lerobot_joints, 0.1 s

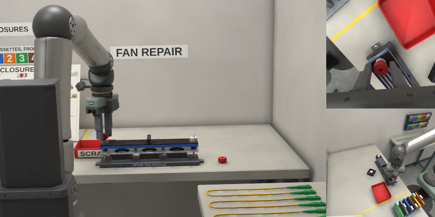R joints 5 8 -7 108 1 64 108, 465 -85 97, 0 0 -100, 86 -50 0, 35. Torso joints 343. Camera -1164 -250 501, 98 -1 -20, -2 -100 -2
{"j1.pos": 5.2, "j2.pos": 8.5, "j3.pos": -6.6, "j4.pos": 107.6, "j5.pos": 0.9, "j6.pos": 64.1, "j7.pos": 108.1, "grip.pos": 32, "t1.pos": 343.4}

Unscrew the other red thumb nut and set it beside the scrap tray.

{"j1.pos": 3.0, "j2.pos": 8.5, "j3.pos": -9.1, "j4.pos": 107.6, "j5.pos": 1.4, "j6.pos": 64.1, "j7.pos": 133.6, "grip.pos": 32, "t1.pos": 343.4}
